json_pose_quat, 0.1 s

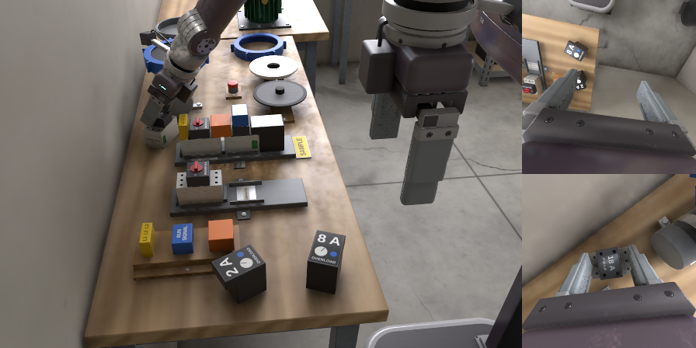R 683 -339 70, 50 -22 -84, -43 -90 -2, 58. L 363 198 314, 0 0 -100, 0 100 0, 94. Base. Camera 522 557 590, -5 -78 -62, -100 8 -3
{"right": {"position": [0.683, -0.339, 0.070], "rotation": [0.053, 0.935, -0.214, 0.278], "gripper": 0.058}, "left": {"position": [0.363, 0.198, 0.314], "rotation": [0.001, 0.000, -1.000, 0.000], "gripper": 0.094}, "base": [0.000, 0.000, 0.000]}

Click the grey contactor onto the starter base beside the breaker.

{"right": {"rotation": [0.053, 0.935, -0.214, 0.277], "gripper": 0.018}, "left": {"position": [0.364, 0.197, 0.314]}}
